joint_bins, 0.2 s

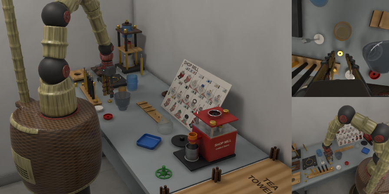R joints -24 17 42 94 0 28 32, 495 204 61, 0 0 -100, -15 -99 0, 38. Torso joints 260. Camera -686 -1222 907, 65 62 -43, 69 -73 -2

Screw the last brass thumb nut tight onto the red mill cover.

128 133 130 125 128 124 128 74 128
